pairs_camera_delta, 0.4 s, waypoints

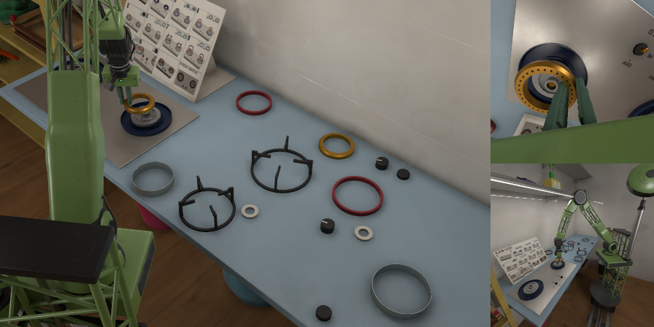R -397 -200 1809, -1 71 70, -100 -3 2, 15. Base. Camera 2077, 0 -72 -70

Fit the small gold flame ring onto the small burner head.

position x=+3 y=+0 z=+6 rotation rx=+0.0 ry=+0.2 rz=-0.2 grip=-15
